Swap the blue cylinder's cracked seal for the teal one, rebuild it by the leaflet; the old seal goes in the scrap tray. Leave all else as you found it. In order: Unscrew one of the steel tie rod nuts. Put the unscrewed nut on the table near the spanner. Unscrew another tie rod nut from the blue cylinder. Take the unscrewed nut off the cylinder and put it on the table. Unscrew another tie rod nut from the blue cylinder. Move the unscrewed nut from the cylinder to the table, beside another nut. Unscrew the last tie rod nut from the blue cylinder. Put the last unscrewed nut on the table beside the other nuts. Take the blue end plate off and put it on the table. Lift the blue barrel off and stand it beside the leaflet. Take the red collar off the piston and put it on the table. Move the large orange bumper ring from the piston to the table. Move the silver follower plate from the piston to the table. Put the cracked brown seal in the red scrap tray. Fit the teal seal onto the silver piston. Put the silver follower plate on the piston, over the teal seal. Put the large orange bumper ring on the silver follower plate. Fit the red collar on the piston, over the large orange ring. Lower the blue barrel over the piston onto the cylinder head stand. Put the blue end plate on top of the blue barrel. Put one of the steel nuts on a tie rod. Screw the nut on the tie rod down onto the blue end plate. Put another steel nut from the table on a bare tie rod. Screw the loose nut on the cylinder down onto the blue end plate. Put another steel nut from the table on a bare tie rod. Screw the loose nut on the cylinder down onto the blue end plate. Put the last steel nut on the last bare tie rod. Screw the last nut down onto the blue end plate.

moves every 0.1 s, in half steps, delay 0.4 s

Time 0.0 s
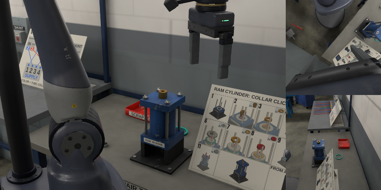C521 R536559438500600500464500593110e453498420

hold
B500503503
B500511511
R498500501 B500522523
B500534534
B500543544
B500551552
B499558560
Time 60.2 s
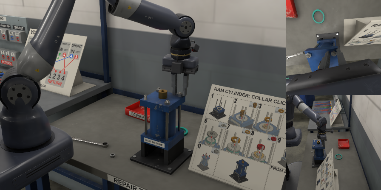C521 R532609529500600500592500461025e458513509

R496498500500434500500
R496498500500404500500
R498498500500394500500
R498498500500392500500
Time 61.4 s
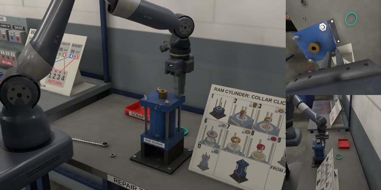C521 R531609528500600499543501591017e457513509

R504498506502394498500
R503498508502392498500
R503498508502394498500
R503498508502394500500
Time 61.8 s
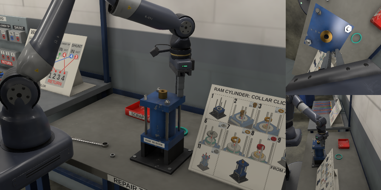C521 R531609528499600499473500596017e458513509

R501498510502394500500
R501498510504392500500
R499498510504392500500
R499498510502394500500
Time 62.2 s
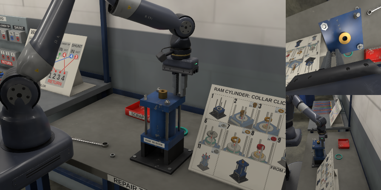C521 R531608527500600499412500548017e458513509

R497498510502394500500
R497498508502394500500
R495498508502392502500
R495498508502392502500
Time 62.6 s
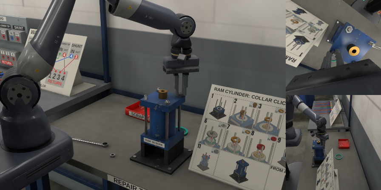C521 R532608527500600499405500470017e458513509

R494498506502392502500
R494498506502416502510
R492498507502460502508
R494498504
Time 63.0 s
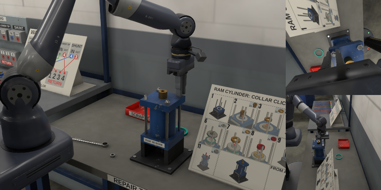C521 R532608528501600499456499410017e458513509

hold
R500500498500524500500
R500500498500568500500
R498500500500596500500
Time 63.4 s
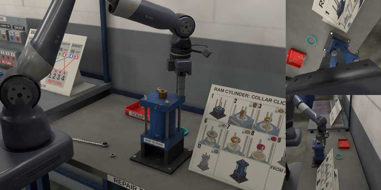C521 R532608529500600500512500401027e457513509

R498498500500606500500
R498498500500608500500
R500498498500608500500
R500500498500608500500
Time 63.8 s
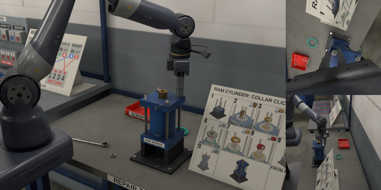C521 R532608529500600500490500401025e458513509

R498500500500606500500
R498500500500608500500
R498498500500608500500
R500498498500606500500
